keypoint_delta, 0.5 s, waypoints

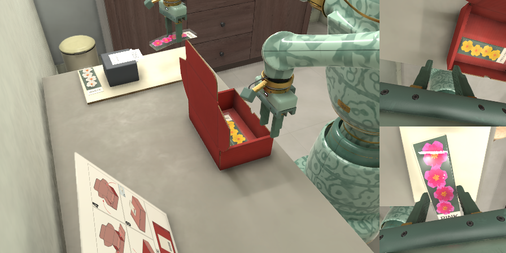R -75 571 1170, -1 100 -1, -57 0 82, 54. L 181 563 642, 0 100 0, -35 0 94, 40. Base. Camera 703, -2 66 76, 100 3 0

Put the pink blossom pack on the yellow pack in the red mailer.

R584495363525499535479499463 L500500500 B500500500
